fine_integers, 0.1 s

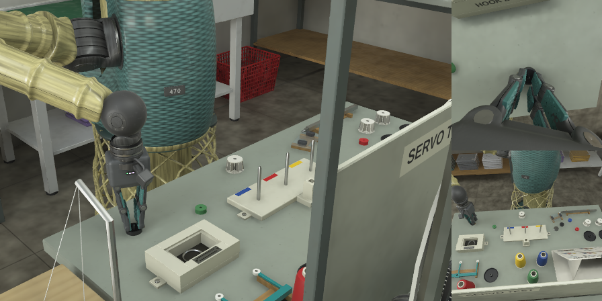R 636 -226 28, 0 0 -100, -4 -100 0, 14. Camera 1599 -402 675, -83 33 -45, 36 93 1
63622,-22607,2796,-31393,701,-67,1431

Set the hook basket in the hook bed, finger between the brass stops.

63602,-22643,2772,-31392,698,-72,34
